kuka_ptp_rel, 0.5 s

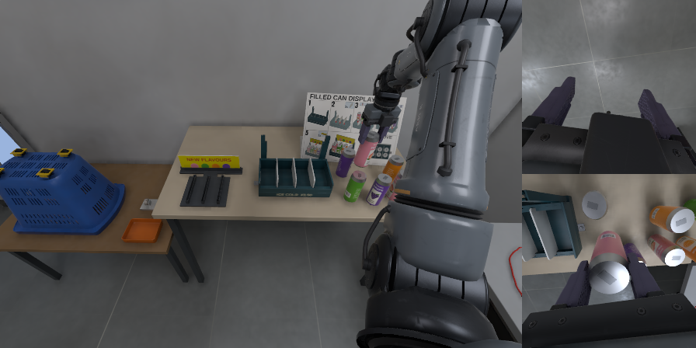R joints -3 136 -90 83 6 53 -20, 49 -813 1050, 0 0 -100, -91 -42 0, 52. L joints 28 -5 -9 68 0 -96 9, 584 153 746, 0 0 -100, 0 -100 0, 94. Torso joints 387. Base. Head -70 45. Camera 187 -77 1523, 24 -67 -71, -94 -34 0

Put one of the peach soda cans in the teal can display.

R: PTP_REL {A1 -5.47, A2 2.05, A3 17.52, A4 2.02, A5 -10.28, A6 -0.44, A7 17.86}
R: GRIP(42.5)
